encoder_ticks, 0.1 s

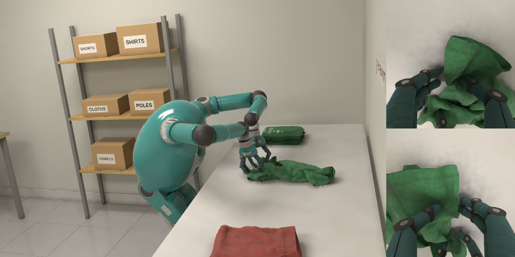R joints 113 75 -84 128 -96 69 88, 451 -146 23, 17 14 -98, -98 14 -15, 36, tips 0 -27 145, 12 26 146, -12 26 146. L joints 119 41 -82 109 -97 75 113, 464 -41 22, 17 -14 -98, 94 32 12, 36, tips 0 27 145, 12 -26 147, -12 -26 146. Torso joints 360. Base. Camera 870 -2011 809, -34 90 -27, 94 33 -11
3339,2905,1094,3509,960,2833,3050,36,0,-27,145,12,26,146,-12,26,146,3404,2517,1112,3283,941,2898,3335,36,0,27,145,12,-26,147,-12,-26,146,360,0,0,2048

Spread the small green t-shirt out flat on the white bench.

3337,2904,1093,3508,956,2831,3049,14,0,-10,140,12,13,143,-12,14,143,3402,2518,1110,3280,939,2896,3331,15,0,11,140,12,-14,143,-12,-15,143,359,0,0,2048
